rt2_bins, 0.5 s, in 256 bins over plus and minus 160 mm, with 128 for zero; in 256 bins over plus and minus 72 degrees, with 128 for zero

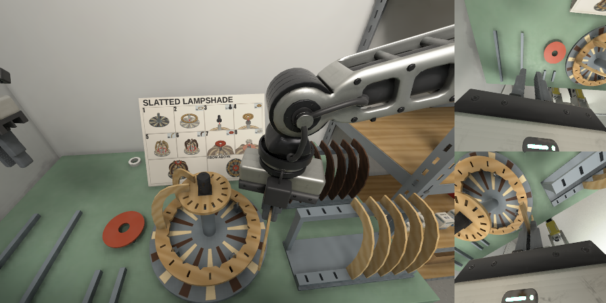R 324 -65 212, 0 -1 -100, -23 -97 1, 4. L 380 420 272, 0 0 -100, -2 -100 0, 18. Base. Head 2 38. Camera 126 3 506, 78 3 -62, 4 -100 0

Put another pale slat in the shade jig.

0 128 235 127 127 129 97 255 128 128 128 128 128 128 212 128 128 128 128 128
